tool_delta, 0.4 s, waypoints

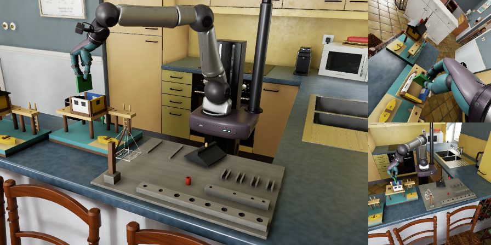R -353 238 1046, 1 100 0, -91 1 42, 3, tips 15 36 124, 23 55 125, 6 54 125, -10 42 56, -22 42 51. Base. Camera 496, 1 36 93, 100 -3 0

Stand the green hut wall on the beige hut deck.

R491539511499500500497t500512496i499493497m500494497r500499501l500500500 B500500500
